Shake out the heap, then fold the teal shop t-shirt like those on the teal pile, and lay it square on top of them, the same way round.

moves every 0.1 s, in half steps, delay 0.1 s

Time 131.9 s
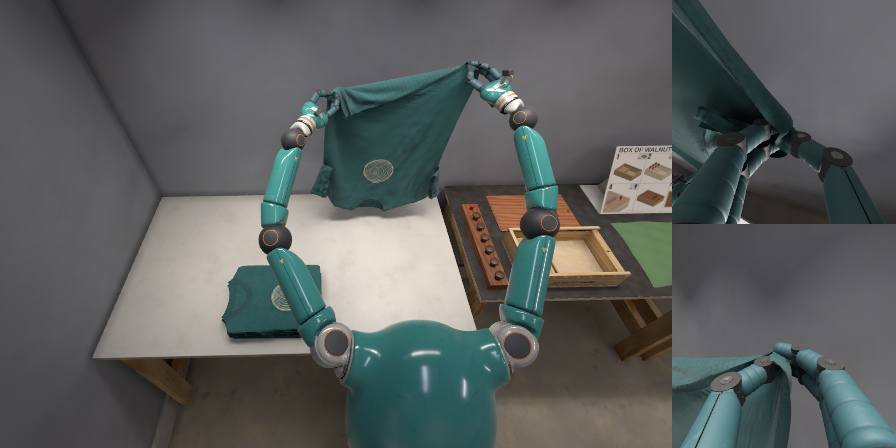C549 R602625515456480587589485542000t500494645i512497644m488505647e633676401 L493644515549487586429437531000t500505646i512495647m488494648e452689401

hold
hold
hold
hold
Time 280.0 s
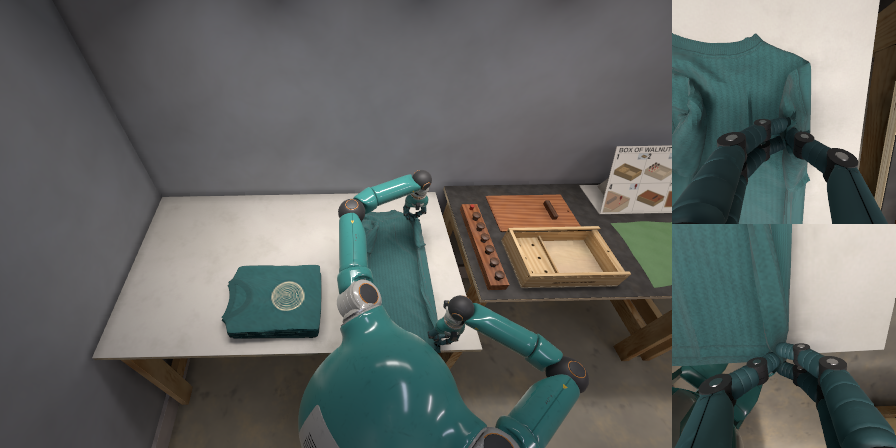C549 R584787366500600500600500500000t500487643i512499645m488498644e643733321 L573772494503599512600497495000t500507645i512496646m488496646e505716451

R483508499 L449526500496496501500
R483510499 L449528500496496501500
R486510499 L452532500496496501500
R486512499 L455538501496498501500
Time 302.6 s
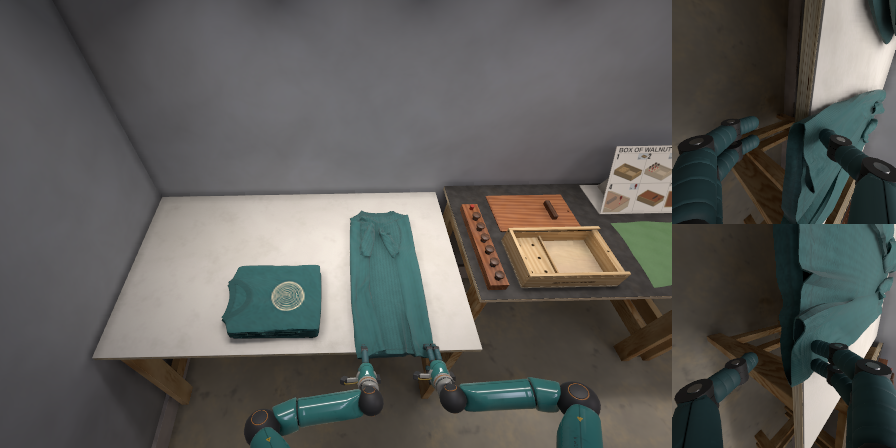C549 R575802355500571571500429571055t500464646i512536647m488536647e646736305 L518802354500571571500429571065t500548645i512466647m488466647e445758297

R500496503t500505500i500495500m500495500 L500494503i500505500m500505500
R500496503t500505500i500495500m500495500 L498494504i500505500m500505500
R500496503t500505500i500495500m500495500 L498496504i500505500m500505500
R498494504t500505500i500495500m500494500 L501496504i500505500m500505500
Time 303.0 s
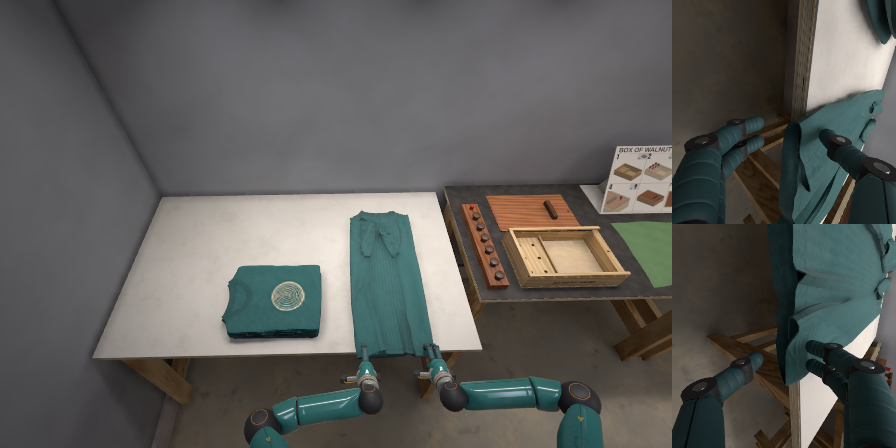C549 R575801355500571571500429571044t500470646i512530647m488531647e646735306 L518801355500571571500429571059t500548645i512472647m488472647e445757297

R500494506t500505500i500494500m500494500 L501496504i500505500m500505500
Rt500505500i500495500m500494500 L500494503i500505500m500505500
R500496503t500505500i500495500m500494500 L500494503i500505500m500505500
R500494503t500505500i500494500m500494500 L500496503i500505500m500505500
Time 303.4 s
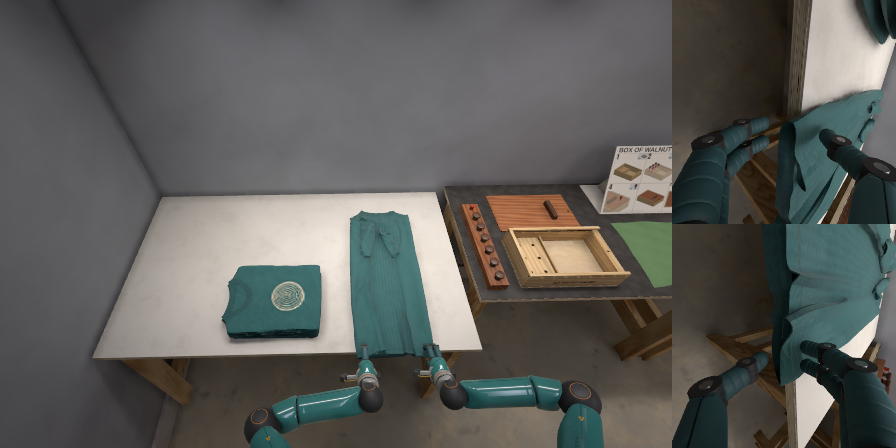C549 R575800356500571571499429571032t500476646i512524647m488524647e646734306 L518800355500571571500429571053t500548645i512477647m488477647e445757297

R500494503t500505500i500494500m500494500 L500496503i500505500m500505500
R500496503t500505500i500494500m500494500 L500494506i500505500m500505500
R501496504t500505500i500494500m500494500 Li500505500m500505500
R501496504t500505500i500494500m500494500 L500496503i500505500m500505500
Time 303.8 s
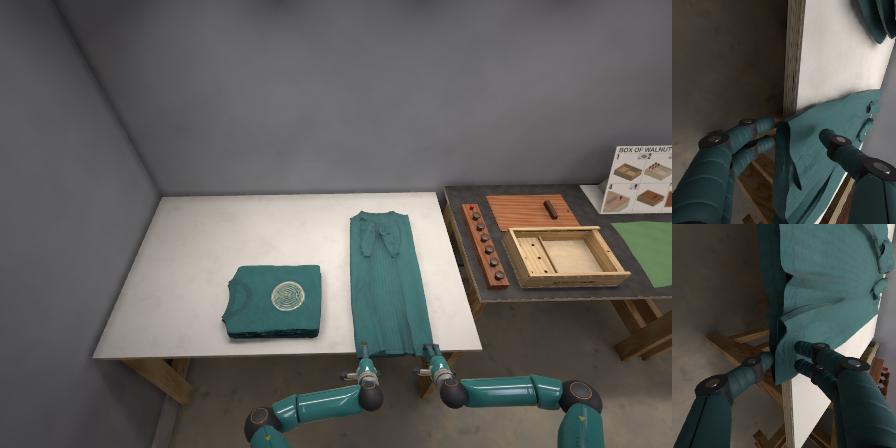C549 R575798357500571571500429571019t500482646i512518647m488517647e646733306 L518799356500571571500429571048t500548645i512483647m488483647e445756298

R500496503t500505500i500494500m500494500 L500496503i500505500m500506500
R500494503t500505500i500494500m500494500 L500494503i500506500m500506500
R500494503t500505500i500494500m500493500 L500494503i500506500m500506500
R498496504t500505500i500494499m500493499 L500494503i500506500m500506500
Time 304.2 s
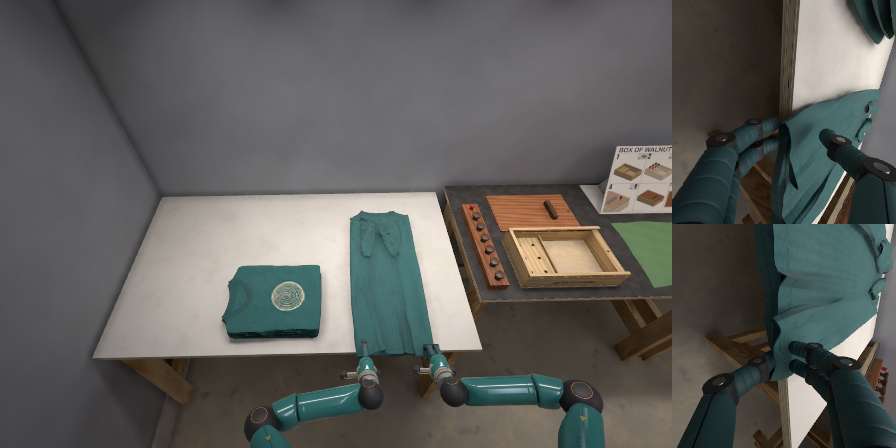C549 R575797357500571571500429571007t500487646i512511647m488511647e646733306 L518798357500571571500429571041t500548645i512489647m488490647e445756298

R500496506t500505500i500493499m500493499 L500496506i500506500m500506500
R500496503t500506500i500493499m500493499 L498496504i500506499m500506499
R501498501t500507499m500493499 Li500506499m500506499
Rt500502499i500492499m500492499 Li500506500m500505500
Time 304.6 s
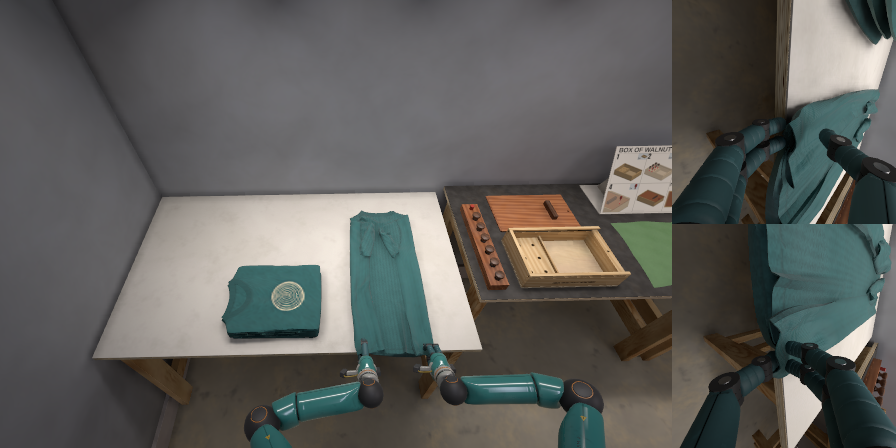C549 R575796358500571571499429571001t500490647i512509648m488507648e646732306 L517797358500571571500429571034t500548645i512496646m488496646e445755298

Rt500509496i500492497m500492497 Lt500491500i500505498m500505498
Rt500522488i500482491m500482491 Lt500496500i500502500m500502500
Rt500534479i500474485m500474484 Lt500495500i500501500
Rt500536476i500471483m500472482 Lt500495500
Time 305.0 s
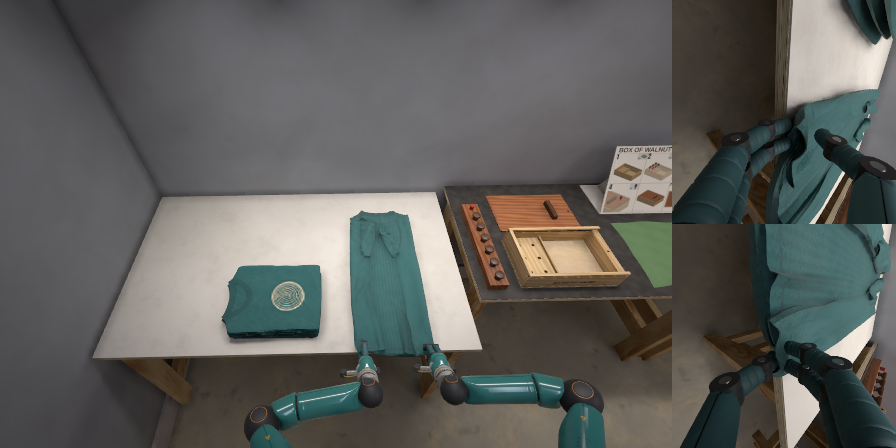C549 R575796358500571571500429571000t500491646i512508648m488505648e646732306 L517797358500571571500429571025t500542645i512500646m488500646e445755298

Rm500472483
Lt500495500
L501500501t500495500
Lt500495500
Lt500495500
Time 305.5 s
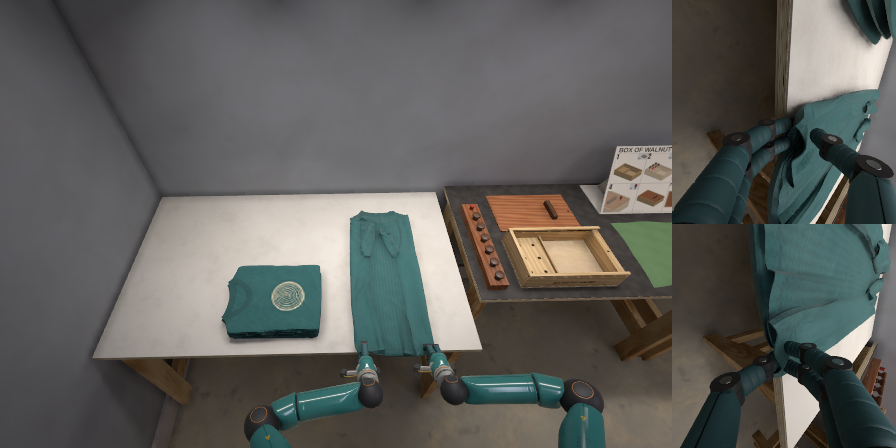C549 R575796358500570571500429570000t500491646i512507648m488505648e646732306 L518797358500571571500429571019t500536645i512500646m488500647e445755298

L500500500t500495500
Lt500495500
Lt500495500
Lt500495500
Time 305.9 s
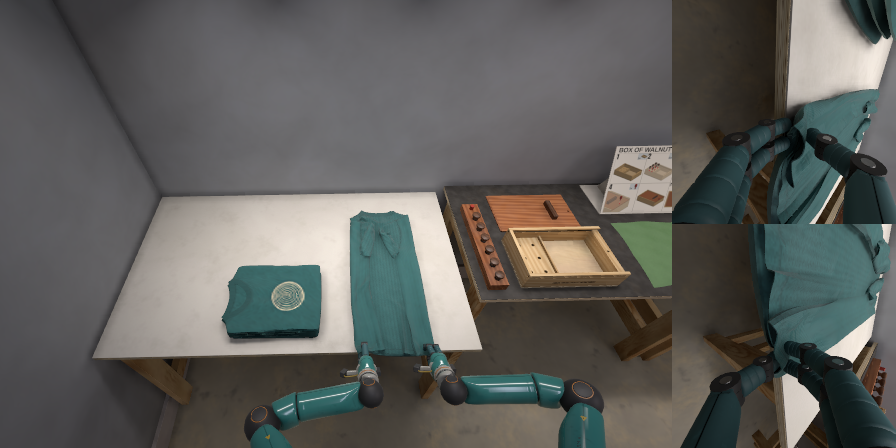C549 R575796358500570571500429570000t500491646i512507648m488505648e646732306 L518797358500571571500429571013t500530645i512500646m488500647e445755298

Lt500495500
Lt500495500
Lt500495500
Lt500495500
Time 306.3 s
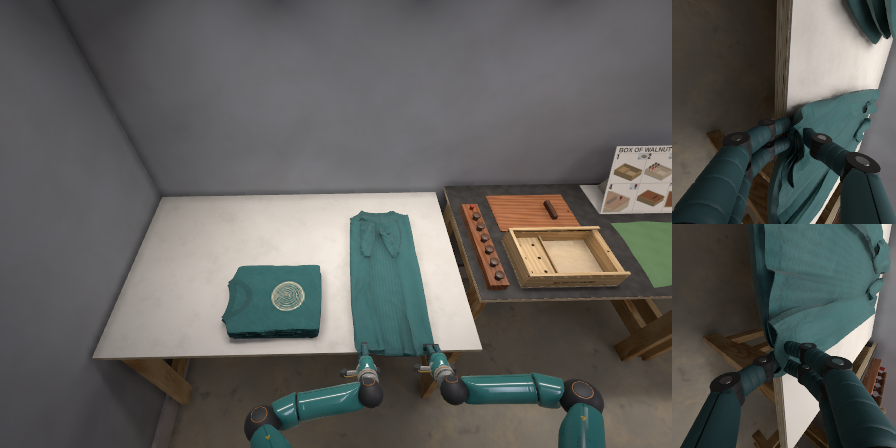C549 R575796358500570571500429570000t500491646i512507648m488505648e646732306 L518797358500571571500429571007t500524645i512500646m488500647e445755298

Lt500495500
Lt500495500
Lt500494500
Lt500494500
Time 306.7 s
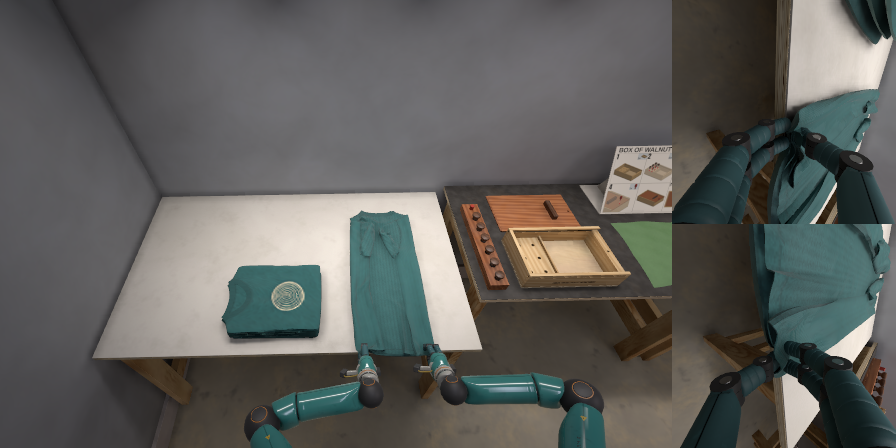C549 R575796358500570571500429570000t500491646i512507648m488505648e646732306 L518797358500571571500429571004t500520646i512499647m488499647e445755298

Lt500493500
Lt500492499
Lt500486494i500511495m500511495
Lt500474486i500520489m500520489
Lt500466479i500528483m500527483
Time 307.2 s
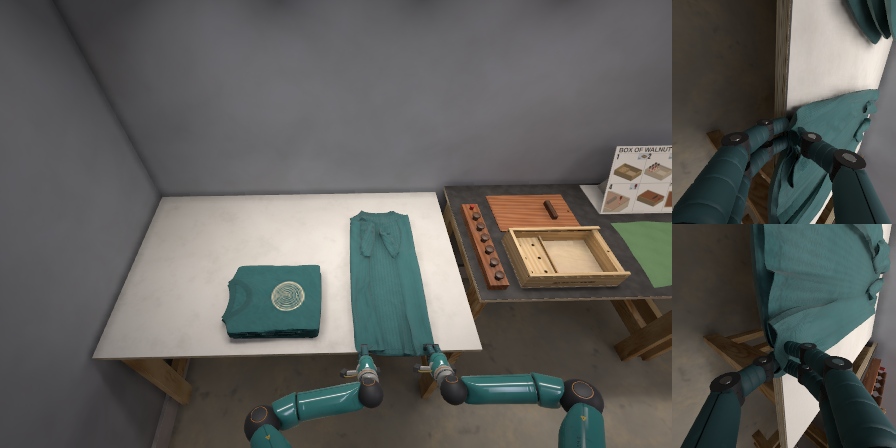C549 R575796358500570571500429570000t500491646i512507648m488505648e646732306 L518797358500571571500429571000t500515646i512499647m488500647e445755298

Li500527483
Lt500468481i500526484
Lt500473485i500522487m500521488
Lt500476488i500519489m500518490
Lt500480490i500516491m500515492
Lt500482492i500514492m500513493
Lt500481491i500515492m500514492
Lm500515492
Lt500480490i500516491
Lt500479490i500517491m500516492
Lt500478489i500517490m500517491
Li500518490
Lt500477488m500518490
Lt500476487i500519489m500518489
Lt500475487m500519489
Lt500475486i500520488
Lt500474486i500521488m500520488
Lt500473485i500521487
Li500522487m500521488
Lt500472484i500522486m500522487
Lt500471484i500523486
Lt500470483m500523486
Li500524485
Lt500474486i500521488m500520488
Lt500476487i500519489m500519489
Lt500479490i500516491m500516491
Li500517490
Lt500478489i500518490m500517491
R500498494 L499496496t500477488m500518490e498492504
R502492487497500500500e501486501 L499490487497500500500t500476488i500519489
R501484477494500500500 L500480479494500500500t500475487m500519489
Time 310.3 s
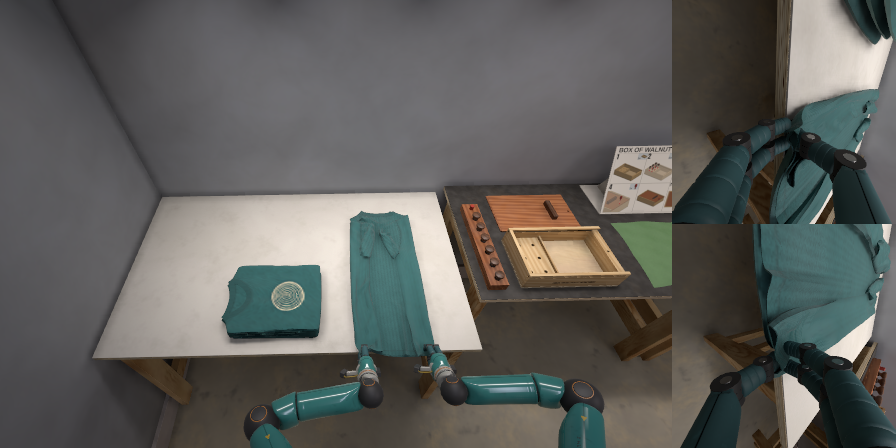C549 R576796357500571570500430571000t500492646i512507647m488505647e646731306 L517796356500571570500430571000t500514645i512500647m488500646e445754299

R500474470492500500500t500533478 L500472470493500501500i500520488
R501470462489500499500i500473484 L499468463490500501500t500474486i500521488m500520488
R501464459486500499500 L499464457486500499500t500473485i500521487
R501464456484500501500 L501464456483500499500i500522487m500521488
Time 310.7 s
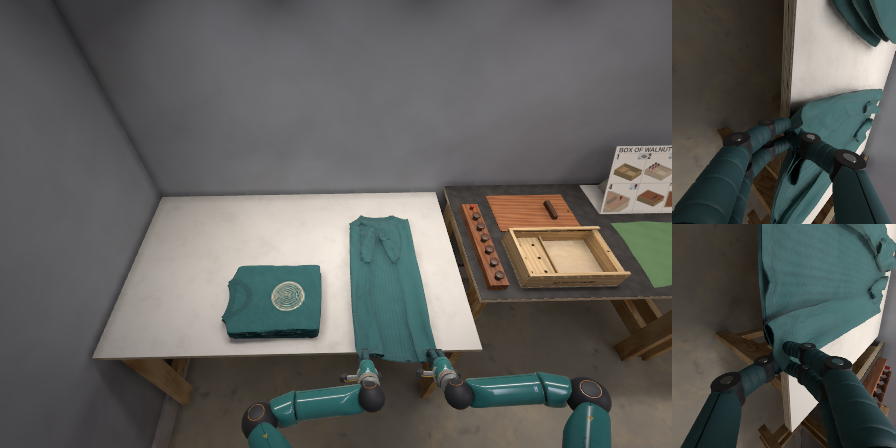C549 R576789349500576565500435576000t500492646i512506647m488505647e648726306 L517789349500576565500435576000t500514645i512500647m488500646e444751300

R499464455483500499500 L501464456482500500500t500472484i500522486m500522487
R501466453483500499500 L499466455483500502500t500471484i500523486
R499466455482500500500 L499466455484500501500t500471483m500523486
R499466455482500500500 L499466455483500499500t500470482i500524485e501468510
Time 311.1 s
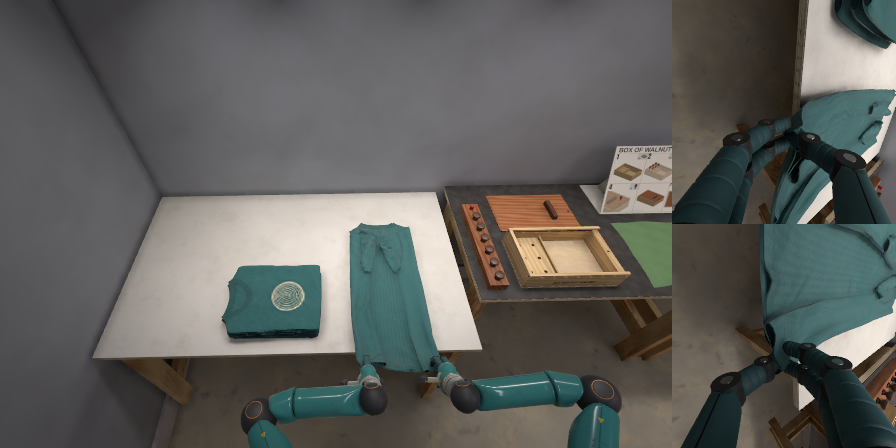C549 R576782339500584554500446584000t500492646i512506647m488504647e649719305 L517782339500584555500445584000t500514645i512500647m488500646e444747301

R499466455483500499500 L501466456482500500500m500524485e502452514
R499464455483500499500 L501464456482500500500t500469481i500525484e501446513
R502466455482500500500 L499466455482500500500m500524484e499446511
R501466456482500500500 L499466455482500500500e498444510
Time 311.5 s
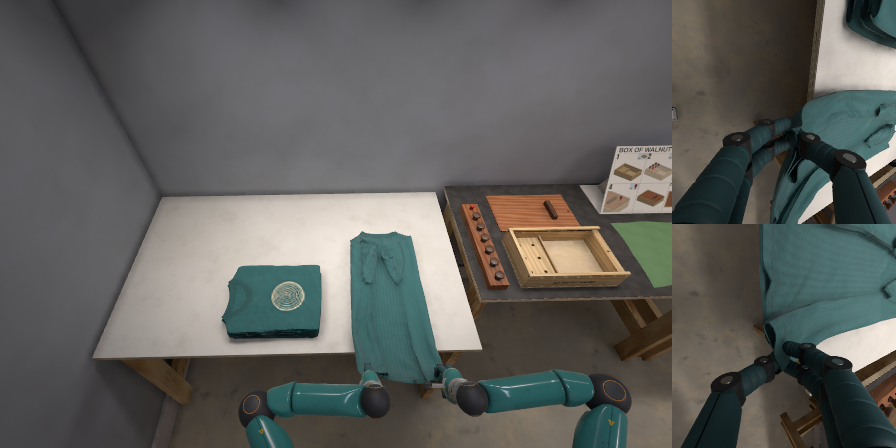C549 R576774329499590543500457590000t500493646i512506647m488504647e650713303 L517774329500590543500457590000t500513645i512500647m488500646e444736304

R499466455480500499500 L501466456482500500500e500444508
R499466457483500499500 L501466459483500499500e498444504
R501472462486500499500 L499474463484498501500m500524485e500448503
R500478470489500499500 L500478470487498501500e499458501
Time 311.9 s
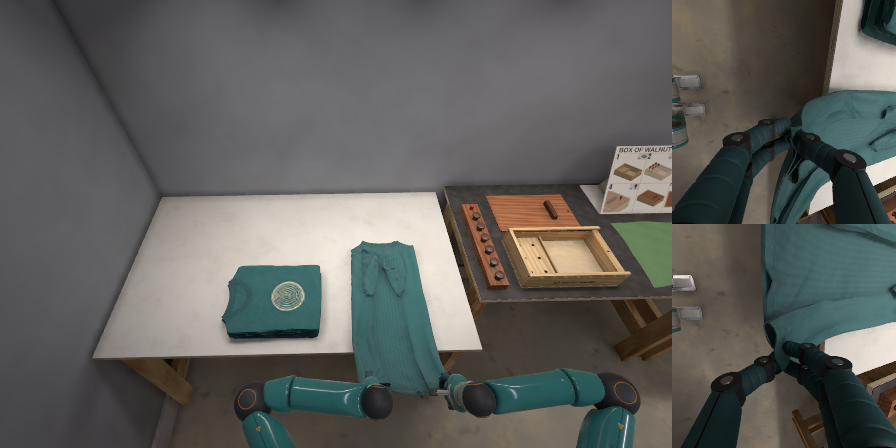C549 R576768320500595532499468595000t500493646i512506647m488504647e650708302 L517768320500595532500468595000t500513645i512500647m488500646e444724305

R501484480492500500500 L502484479492500500500
R501490489494500500500 L499490487494500500500
R500496494
hold
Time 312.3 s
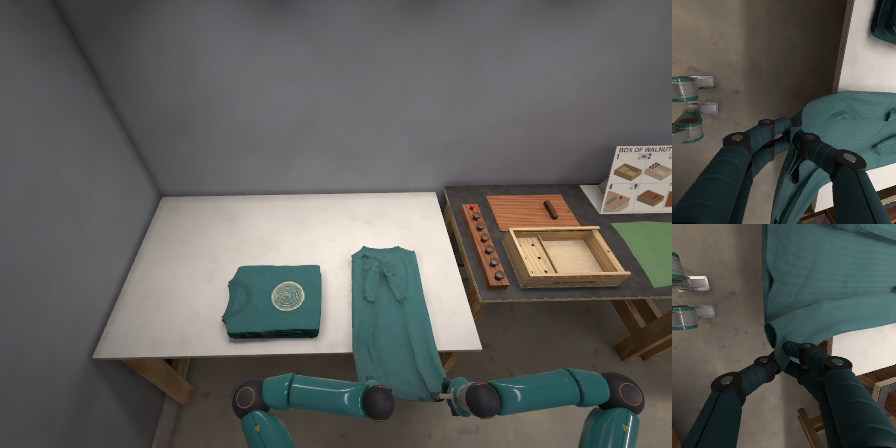C549 R576765317500596528499472596000t500493646i512506647m488504647e650706302 L517765316500596528500472596000t500513645i512500647m488500646e444721305

hold
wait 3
R499494493497500500500 L502492493497500500500
R501486486494500500500 L501484486494500500500
R500476479493500501500 L500476479494500500500e497468497
